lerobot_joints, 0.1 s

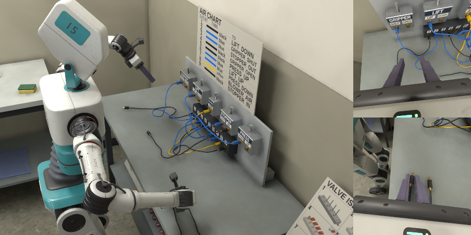R joints 102 99 -124 102 -46 66 -97, 331 -366 884, 12 71 -69, 99 -17 0, 14. L joints 123 68 -98 126 -96 83 58, 477 278 1116, 58 0 -82, -1 -100 -1, 46. Torso joints 365. Base. Camera -124 -1472 2010, 34 78 -52, 92 -39 1
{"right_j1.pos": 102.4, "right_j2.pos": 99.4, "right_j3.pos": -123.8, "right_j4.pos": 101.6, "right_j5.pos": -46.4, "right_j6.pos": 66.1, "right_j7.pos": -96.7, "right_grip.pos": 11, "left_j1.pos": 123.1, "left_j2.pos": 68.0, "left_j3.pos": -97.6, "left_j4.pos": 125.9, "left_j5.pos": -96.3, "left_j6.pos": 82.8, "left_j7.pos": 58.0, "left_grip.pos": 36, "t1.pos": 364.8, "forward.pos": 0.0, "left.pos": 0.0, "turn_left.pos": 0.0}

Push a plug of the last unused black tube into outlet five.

{"right_j1.pos": 101.8, "right_j2.pos": 100.4, "right_j3.pos": -115.6, "right_j4.pos": 109.3, "right_j5.pos": -52.1, "right_j6.pos": 64.9, "right_j7.pos": -81.3, "right_grip.pos": 0, "left_j1.pos": 123.1, "left_j2.pos": 67.9, "left_j3.pos": -97.6, "left_j4.pos": 125.9, "left_j5.pos": -96.3, "left_j6.pos": 82.8, "left_j7.pos": 58.0, "left_grip.pos": 36, "t1.pos": 365.1, "forward.pos": 0.0, "left.pos": 0.0, "turn_left.pos": 0.0}
